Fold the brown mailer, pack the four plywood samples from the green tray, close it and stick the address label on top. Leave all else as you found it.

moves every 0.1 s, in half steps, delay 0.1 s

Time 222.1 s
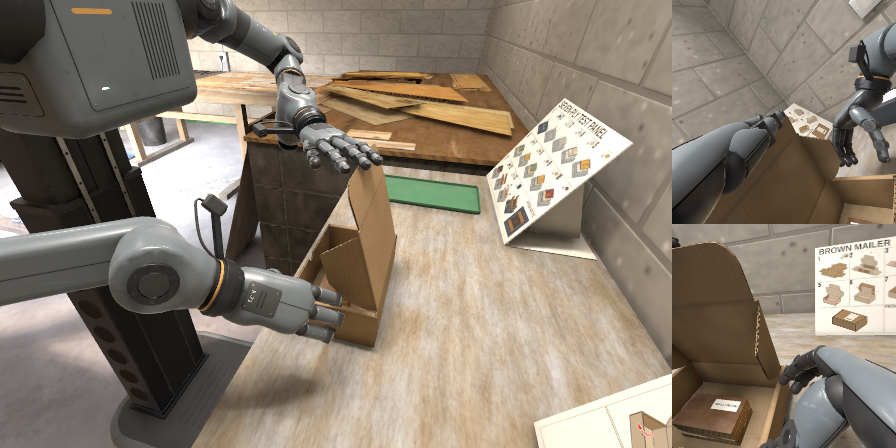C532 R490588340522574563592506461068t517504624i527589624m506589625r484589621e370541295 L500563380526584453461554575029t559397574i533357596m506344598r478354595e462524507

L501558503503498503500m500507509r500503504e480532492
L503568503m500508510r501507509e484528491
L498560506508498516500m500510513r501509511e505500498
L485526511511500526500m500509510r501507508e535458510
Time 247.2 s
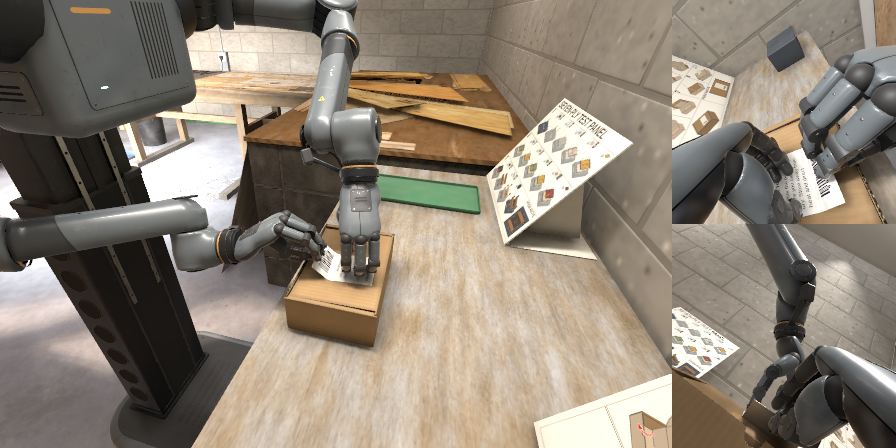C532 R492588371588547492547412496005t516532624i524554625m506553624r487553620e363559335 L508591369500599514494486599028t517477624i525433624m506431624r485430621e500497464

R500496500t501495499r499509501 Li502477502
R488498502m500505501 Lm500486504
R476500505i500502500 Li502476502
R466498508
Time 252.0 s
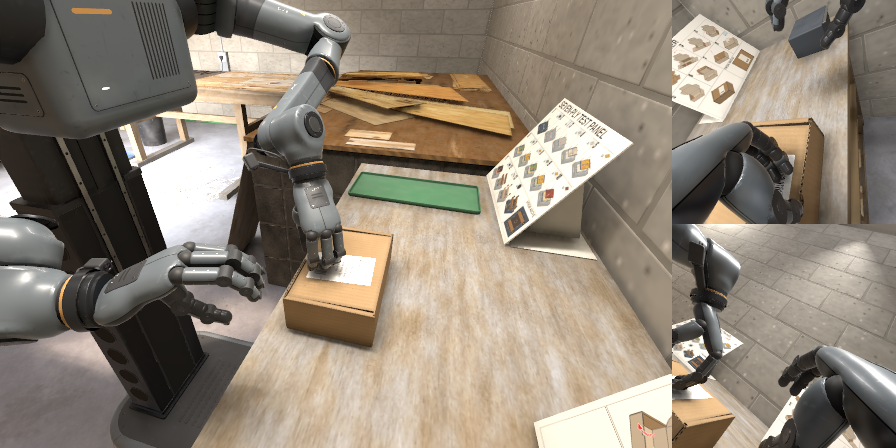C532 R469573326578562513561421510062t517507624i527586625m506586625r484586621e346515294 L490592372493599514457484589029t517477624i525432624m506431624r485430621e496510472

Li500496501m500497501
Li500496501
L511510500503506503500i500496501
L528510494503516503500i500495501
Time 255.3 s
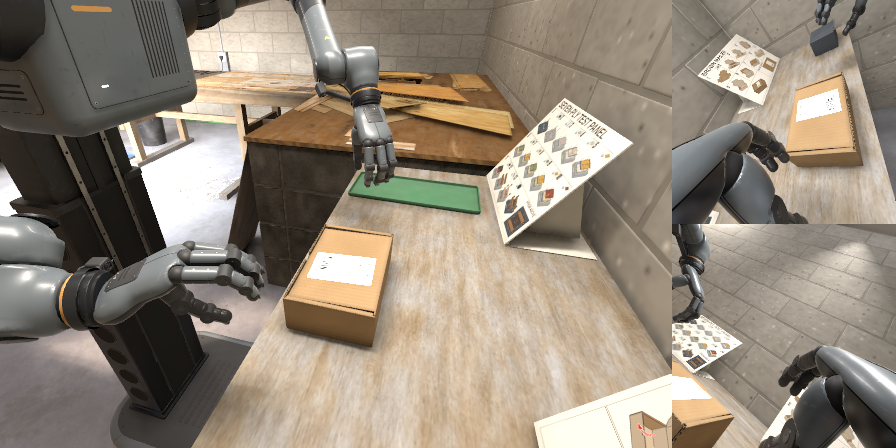C532 R469573326578561512561421510062t517507624i527586625m506586625r484586621e346514294 L517570419498600506467494594062t516493624i527414624m506414624r484414621e473476506

hold
hold
hold
hold
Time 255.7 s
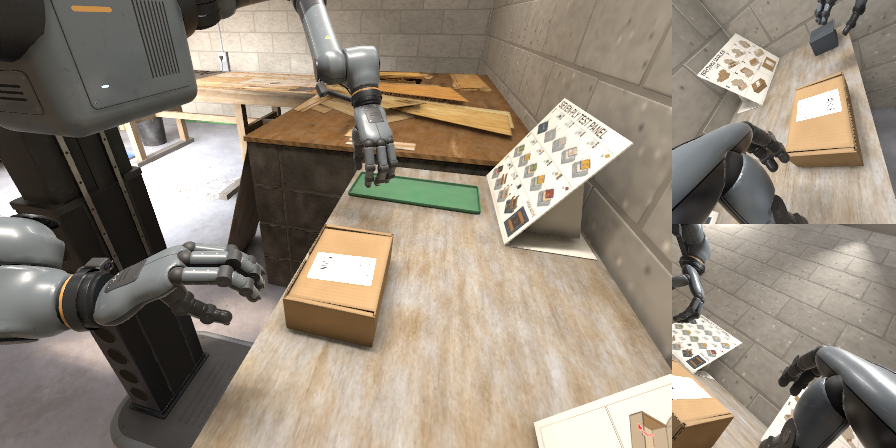C532 R469573326578561512561421509062t517507624i527586625m506586625r484586621e346514294 L517570419498600506468493594062t516493624i527414624m506414624r484414621e473476506

hold
hold
hold
R500500500
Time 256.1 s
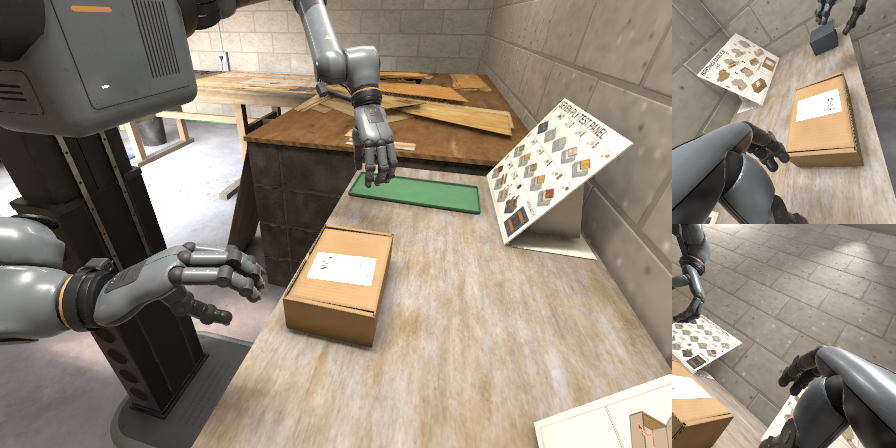C532 R469573326578561512561421509062t517507624i527586625m506586625r484586621e346515294 L518570419498600506468493594062t516493624i527414624m506414624r484414621e473476506

hold
hold
hold
hold
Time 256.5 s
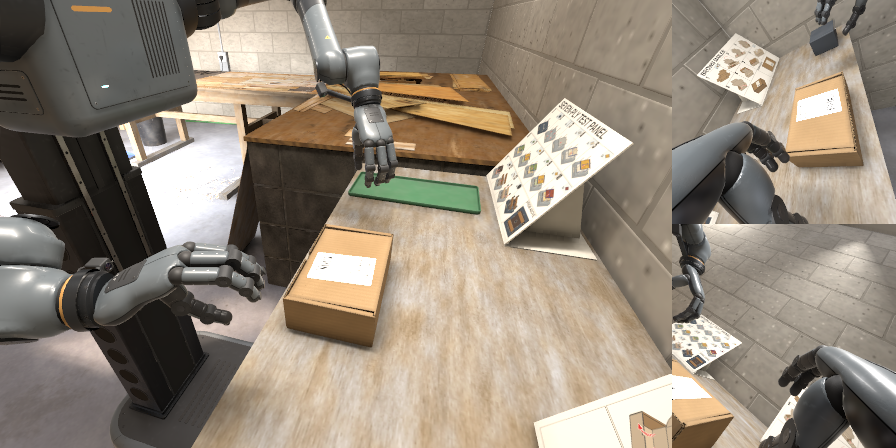C532 R469573326578561512561421509062t517507624i527586625m506586625r484586621e346515294 L518570419498600506468493594062t516493624i527414624m506414624r484414621e473476506

done
